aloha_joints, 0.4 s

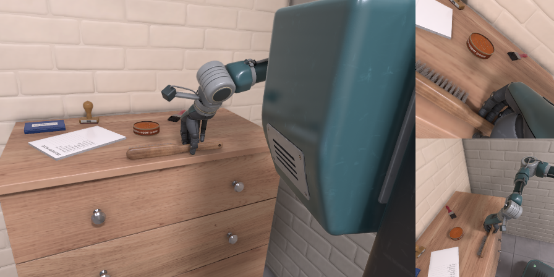R joints 92 5 -103 107 51 -79 97, 454 176 17, -1 1 -100, 97 23 0, 23, tips 15 28 124, 21 66 125, 4 66 125, -13 63 122, -28 67 109. Torso joints 726. Camera -243 255 310, 92 -17 -35, -16 -99 6
[1.607, 0.079, -1.794, 1.864, 0.883, -1.378, 1.695, 0.24, 0.015, 0.028, 0.124, 0.021, 0.066, 0.125, 0.004, 0.066, 0.125, -0.013, 0.063, 0.122, -0.028, 0.067, 0.109, 0.726]

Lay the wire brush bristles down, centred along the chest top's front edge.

[1.607, 0.079, -1.794, 1.864, 0.882, -1.378, 1.695, 0.11, 0.015, 0.034, 0.124, 0.021, 0.059, 0.125, 0.004, 0.058, 0.125, -0.013, 0.053, 0.122, -0.028, 0.058, 0.109, 0.726]
